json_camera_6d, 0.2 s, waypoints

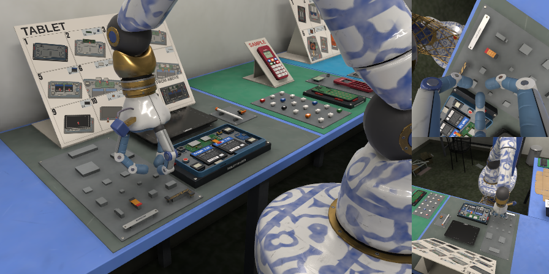R -96 64 709, 13 94 31, -69 -14 71, 24, tips 0 -23 133, 16 9 133, -16 9 133. Base. Camera 419, -1 -89 -45
{"arm": {"position": [-0.096, 0.064, 0.709], "rotation": [-0.716, 0.304, -0.628, -0.686, -0.143, 0.713], "gripper": 0.024, "thumb": [0.000, -0.023, 0.133], "index": [0.016, 0.009, 0.133], "middle": [-0.016, 0.009, 0.133]}, "base": [0.000, 0.000, 0.000]}

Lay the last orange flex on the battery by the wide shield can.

{"arm": {"position": [-0.113, 0.084, 0.678], "rotation": [-0.729, 0.301, -0.615, -0.660, -0.071, 0.748], "gripper": 0.020, "thumb": [0.000, -0.019, 0.133], "index": [0.015, 0.008, 0.132], "middle": [-0.015, 0.008, 0.132]}, "base": [0.000, 0.000, 0.000]}
